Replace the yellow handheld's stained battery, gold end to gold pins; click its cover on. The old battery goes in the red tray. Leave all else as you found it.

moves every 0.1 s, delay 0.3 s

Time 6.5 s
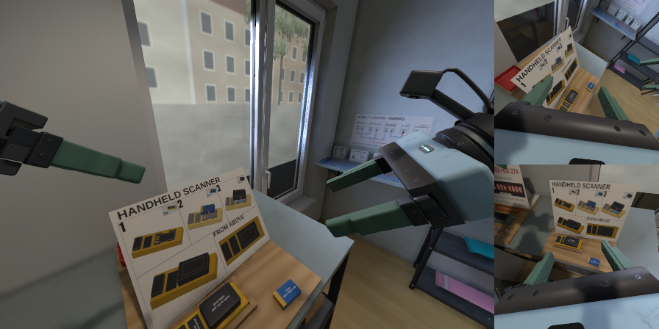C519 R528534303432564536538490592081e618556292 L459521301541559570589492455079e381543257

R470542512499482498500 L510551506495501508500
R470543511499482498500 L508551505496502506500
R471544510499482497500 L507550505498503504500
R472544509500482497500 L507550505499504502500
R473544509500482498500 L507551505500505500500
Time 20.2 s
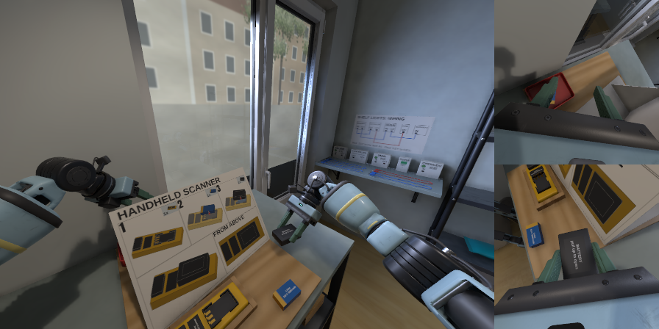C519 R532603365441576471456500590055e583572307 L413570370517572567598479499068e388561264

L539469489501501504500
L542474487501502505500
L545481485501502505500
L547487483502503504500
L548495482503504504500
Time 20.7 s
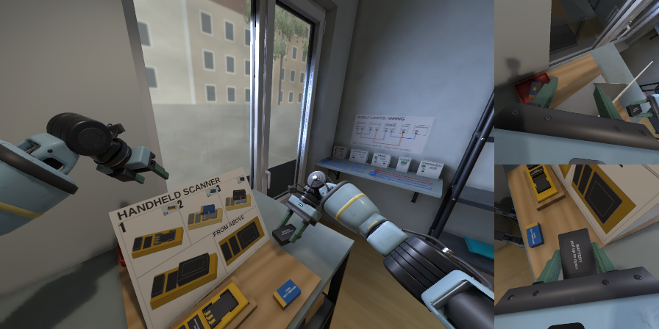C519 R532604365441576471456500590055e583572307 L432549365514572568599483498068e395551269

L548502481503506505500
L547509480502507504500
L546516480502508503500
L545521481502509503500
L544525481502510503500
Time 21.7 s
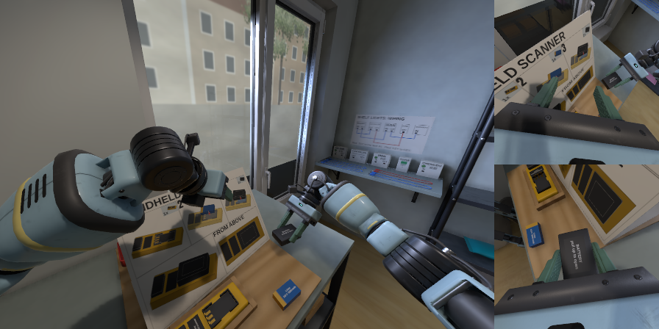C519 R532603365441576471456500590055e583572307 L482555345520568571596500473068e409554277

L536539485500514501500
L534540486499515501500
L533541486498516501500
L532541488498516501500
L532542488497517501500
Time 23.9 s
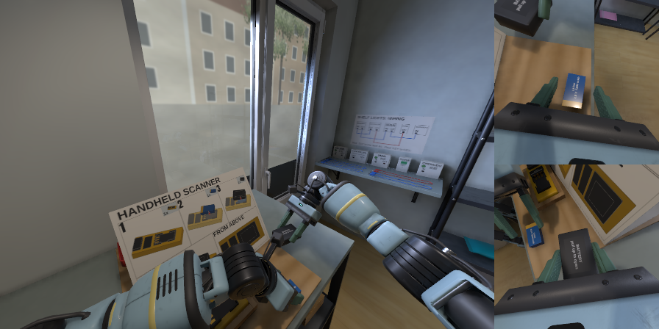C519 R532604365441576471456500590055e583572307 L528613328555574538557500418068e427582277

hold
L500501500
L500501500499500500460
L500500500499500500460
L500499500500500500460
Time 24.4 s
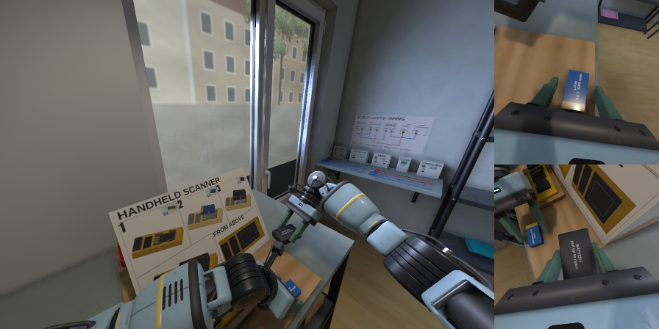C519 R532603365441576471456500590055e583572307 L529619329555574538557500418068e428585276

hold
hold
L500500500500500500460
L500500500500500500460
hold
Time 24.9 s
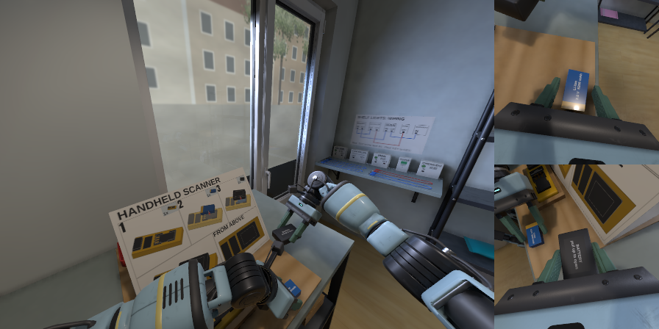C519 R532603365441576471456500590055e583572307 L529619329555574538557500418054e428585276

L500498500
L499489500
L497479500499498500500
L487473497496494499500
L475472493493491498500
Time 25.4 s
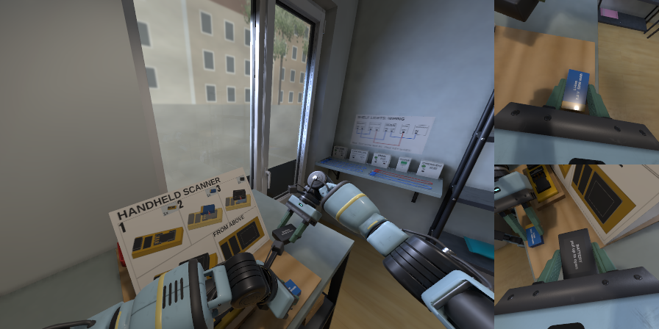C519 R532604365441576471456500590055e583572307 L528618328555574538557499418039e428585276

L463476489492492499500
L455480487494495499500
L450485486496497499500
L448490485497499500500
L449495485499500501500
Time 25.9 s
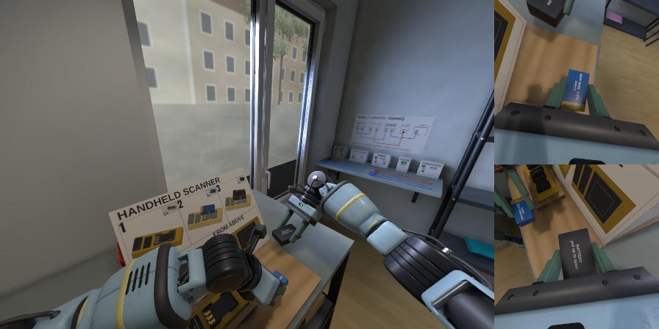C519 R532603365441575471456500590055e583572307 L516604325552577537566491425039e419579276

L450501486502500501500
L458509490507502502500
L469516495510503502500
L486519499507502502500
L498518502503501501500
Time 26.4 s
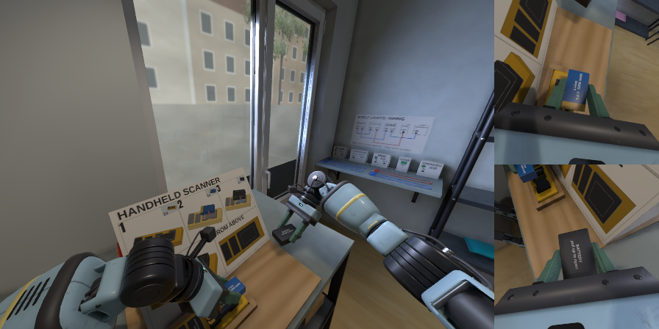C519 R532604365441575471456500590055e583572307 L488602317551577538567491427039e395578264

L502511502
L501505501
L500501500
hold
hold
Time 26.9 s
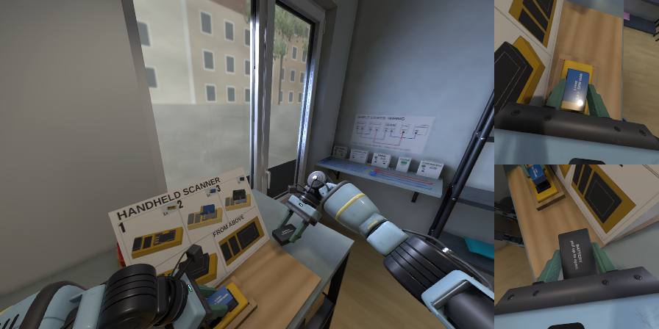C519 R532604365441576471456500590055e583572306 L483609317551574543565500424039e388582257

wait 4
L504502502501499500500
L507504504
L505506504
L501506502
L500506500
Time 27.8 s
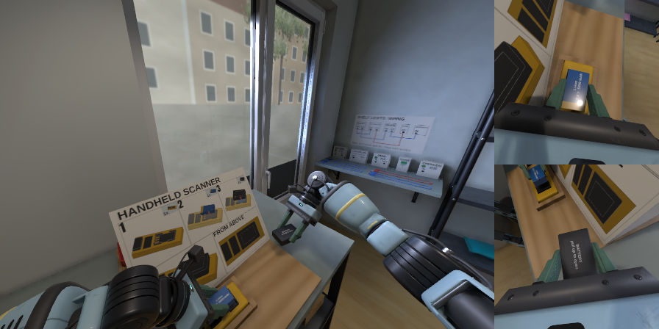C519 R532603365441576471456500590055e583572307 L484610318551574544566500425039e389583257

L500506500
L500504500
hold
hold
L500501500500500500521
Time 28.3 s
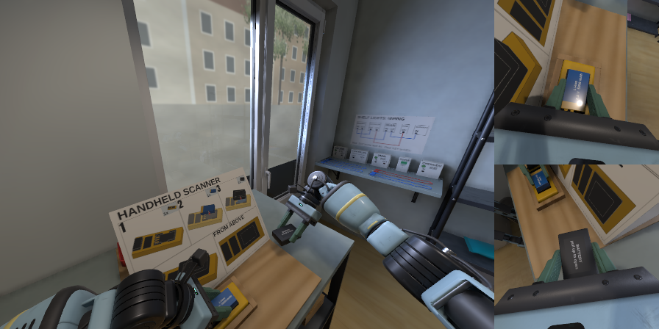C519 R532603365441576471456500590055e583572307 L485613319551574544566500425039e390584258

hold
hold
hold
R496499496 L500494500
R488498490 L499485500
R480497481 L495475497499499501500
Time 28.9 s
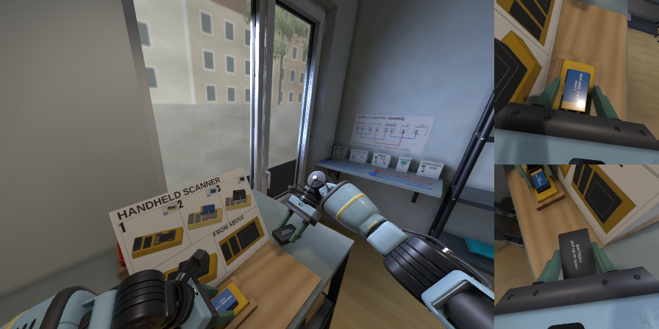C519 R532604365441576471456500590055e583572307 L485614319550574544566500425060e390584258

R473495473 L487468491498498502500
R467494469 L478466485498498502500
R465494467 L472468480
R464495466 L469472478499500501500
R464496466500499500500 L469475478499501502500
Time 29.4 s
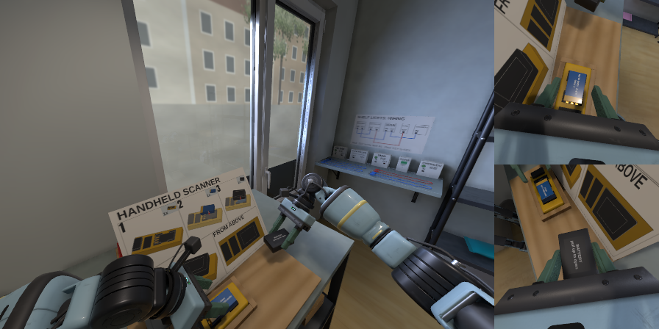C519 R522602355442576471456500590055e587577304 L481602316548576544567500426060e388579258

R464496466500498501500e491513498 L474481481
R465498466499497501500 L481487486
R465500466499494500500 L488492492499500500500
R465503465500491500500
R468508468500489500500
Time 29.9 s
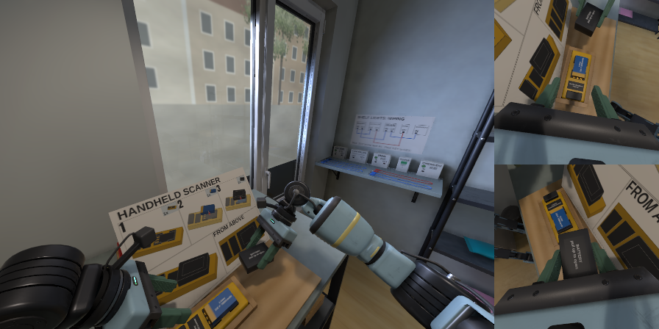C519 R502599337442576470454500589055e586584302 L466588305547577543567501426060e375569248

R475512473500487500500
R482514481500489500500
R489515489500494500500
R494512494
R498506498
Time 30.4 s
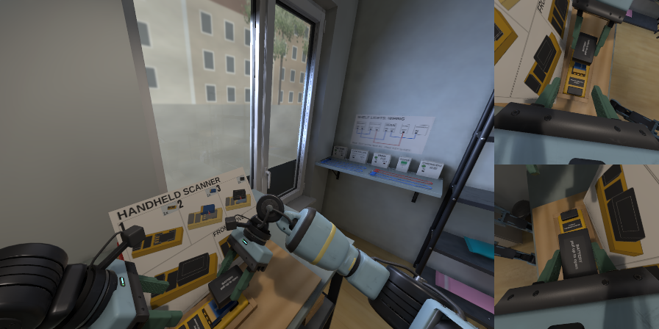C519 R486603320449576459438500578055e576588302 L464587303547577543567500426060e373568245

R499502499
R500501500
hold
hold
hold
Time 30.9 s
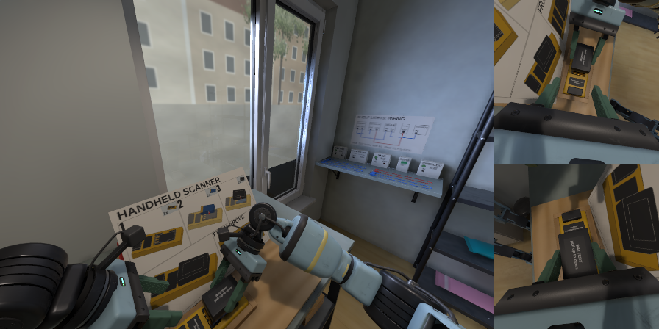C519 R483608317450576458435500576055e573590302 L464587303547577543567500426060e373568245

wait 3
R497502497
R494505495501499500500
R495508496
R498509499
R500509500
R501510500
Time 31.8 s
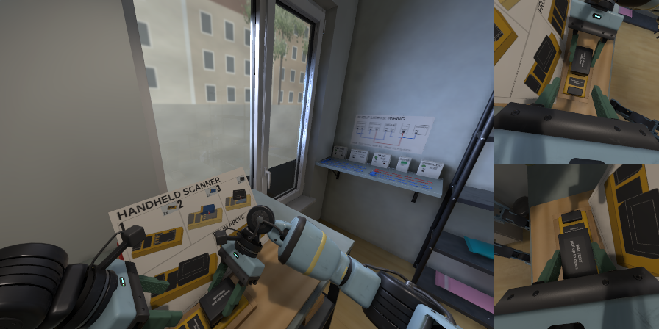C519 R482609316451576458435500576055e572591301 L464587303547577543567500426060e373568245

R500512500
R500513500
R500514500
R500512500
R500508500
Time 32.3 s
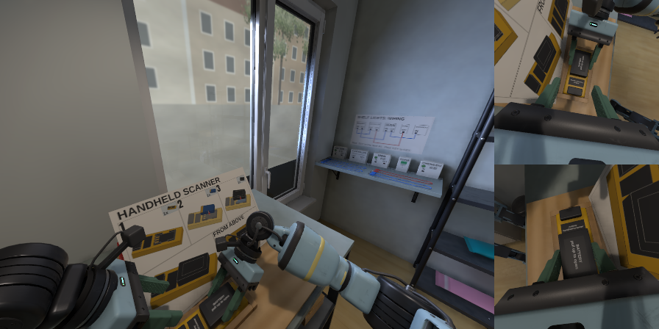C519 R481613316450576458435499576055e572593301 L464587304547577543567500426060e372568246

R500502500
R500497500500500500500
R500493500
R500492500
hold
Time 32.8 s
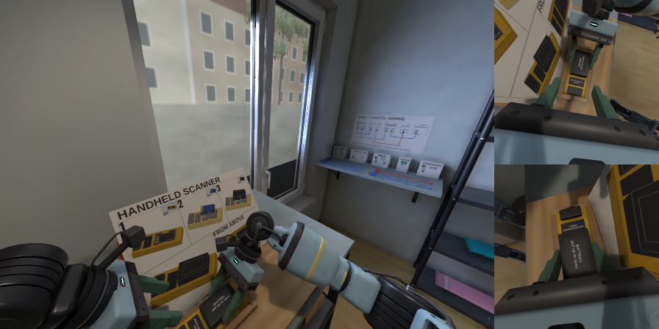C519 R482613316450576457435500576055e572593300 L464587303547577543567500426060e373568245

hold
hold
R499501500
R500504500
R500505500
R500504500500500500525
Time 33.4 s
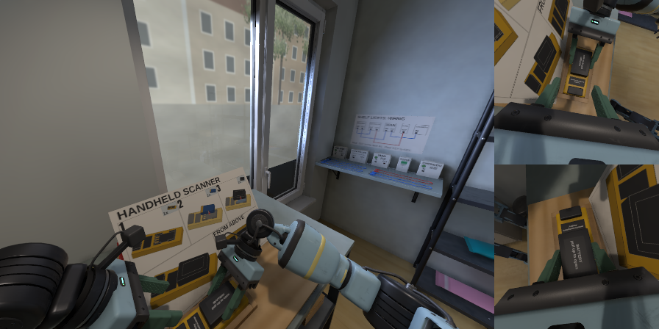C519 R482612316451576458435500576055e572592301 L464587303547577543567500426060e373568245

R500502500
hold
hold
R500499500
R501490500
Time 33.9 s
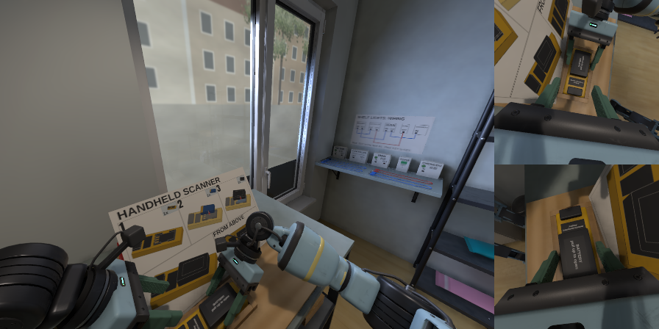C519 R481614316451576457434500575078e572593300 L464587303547577543567500426060e373568245

R502480502
R508472508
R515468513
R520469517
R521473518
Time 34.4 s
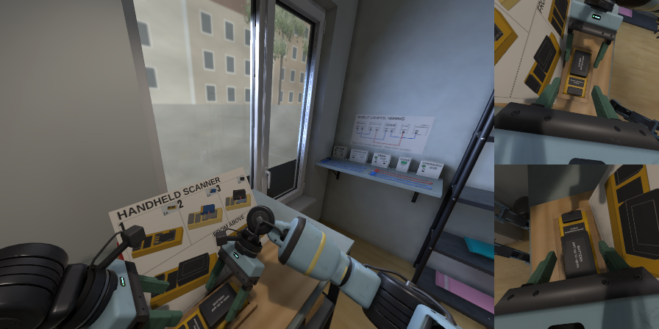C519 R482608317451576457434500575080e572591301 L464587303547577543567500426060e373568245

R517480515
R511487509
R505494505
R502498502
hold
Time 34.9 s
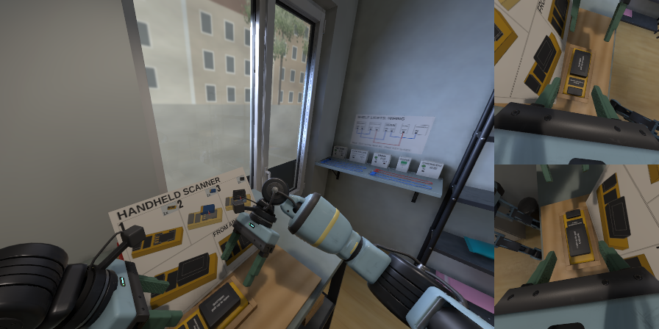C519 R492593325450576458434499576080e576582305 L464587303547577543567500426060e373568245

hold
R500500500
hold
hold
hold
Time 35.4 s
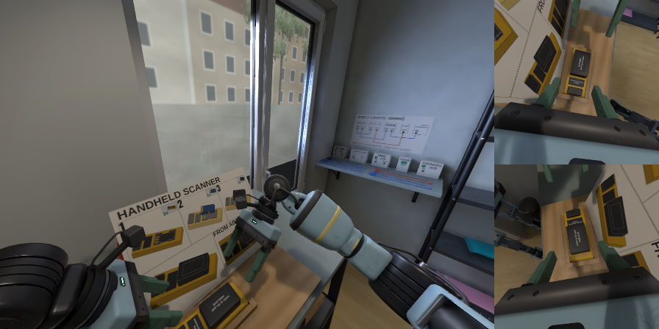C519 R493592326451576457434500575080e576581305 L464587303547577543567500426060e373568245

hold
hold
hold
hold
hold
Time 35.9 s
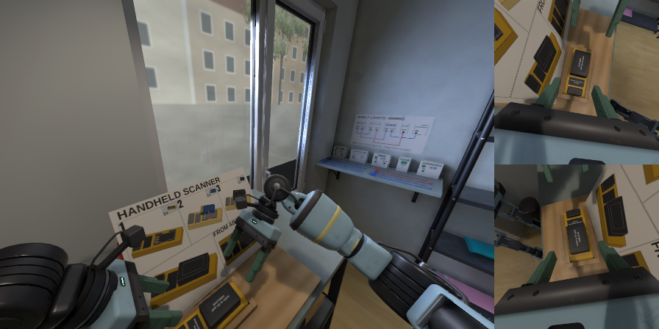C519 R493592326451576457434500575080e576581305 L464587303547577543567500426060e373568245

done
